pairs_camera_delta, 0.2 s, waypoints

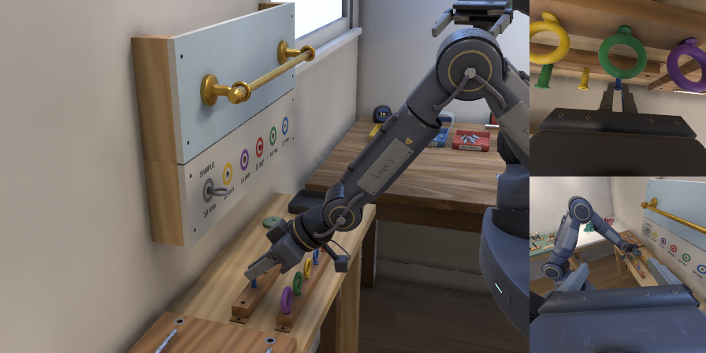R 409 -297 1236, -59 60 -54, -76 -19 62, 110. L -20 178 1138, -70 56 44, -28 35 -89, 14. Camera 638, -3 -93 -36

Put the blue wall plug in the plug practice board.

R: position x=+0 y=+0 z=+0 rotation rx=+0.0 ry=+0.0 rz=+0.1 | L: position x=+0 y=-24 z=-7 rotation rx=-0.1 ry=+0.0 rz=+2.1 grip=-14
